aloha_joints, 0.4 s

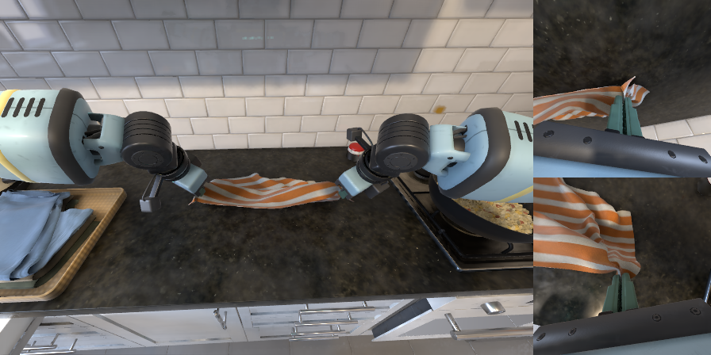R joints 111 50 -93 118 75 -78 39, 488 -201 1050, 37 7 -93, 49 -86 14, 3. L joints 129 43 -114 116 81 -64 -134, 493 175 1051, 37 -8 -93, 48 87 12, 2. Torso joints 482. Base. Head 0 42. Camera 143 0 1410, 74 0 -67, 0 -100 0
[2.251, 0.748, -1.995, 2.032, 1.416, -1.125, -2.346, 0.02, 1.944, 0.876, -1.623, 2.065, 1.301, -1.359, 0.678, 0.02, 0.482, 0.000, 0.000, 0.000, 0.001, 0.732]

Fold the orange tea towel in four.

[2.212, 0.777, -2.014, 2.130, 1.382, -1.132, -2.261, 0.00, 1.891, 0.911, -1.638, 2.164, 1.281, -1.363, 0.762, 0.00, 0.482, 0.000, 0.000, 0.000, 0.001, 0.731]
